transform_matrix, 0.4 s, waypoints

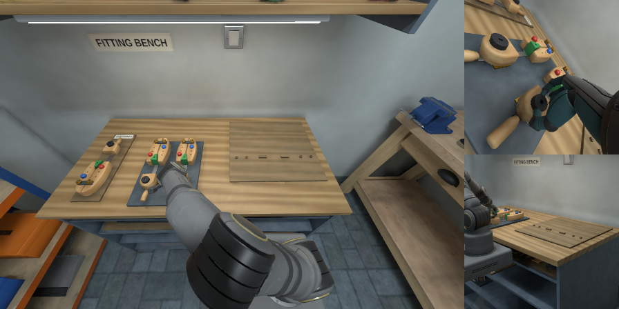R 368 375 54, 1 1 -100, 96 28 1, 14, tips 13 21 91, 18 57 93, 5 38 53. Base. Head 0 49. Camera 17 159 626, 65 0 -76, 0 -100 0
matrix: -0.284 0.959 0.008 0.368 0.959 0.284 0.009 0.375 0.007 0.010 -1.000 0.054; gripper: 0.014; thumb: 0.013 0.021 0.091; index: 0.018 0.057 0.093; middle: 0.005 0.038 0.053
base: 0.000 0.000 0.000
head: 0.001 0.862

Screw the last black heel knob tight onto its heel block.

matrix: -0.292 0.956 0.006 0.368 0.956 0.292 0.009 0.375 0.006 0.008 -1.000 0.053; gripper: 0.018; thumb: 0.013 0.017 0.091; index: 0.019 0.059 0.093
